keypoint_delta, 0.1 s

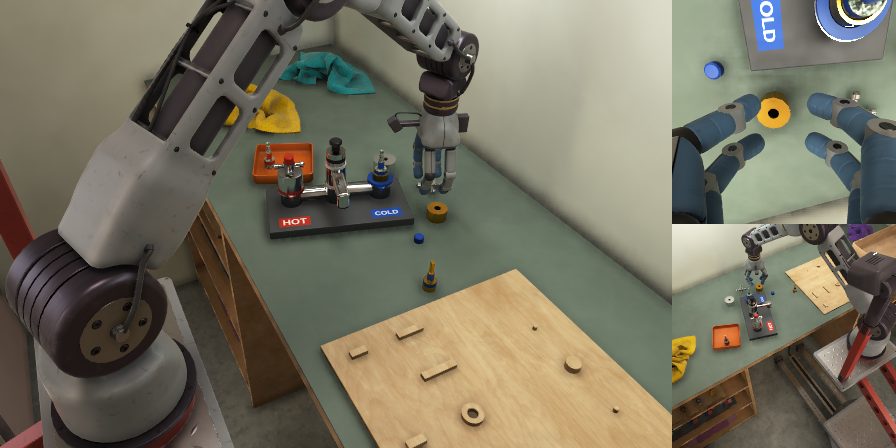R 178 606 870, 0 100 0, -9 0 100, 36, tips 19 -25 147, 18 26 147, -18 26 147, -18 -25 147. Base. Camera 690, 0 64 77, 100 1 0

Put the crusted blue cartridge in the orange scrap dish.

R467465521499500508501500489t500504500i500495500m500495500r500505500 B500500500
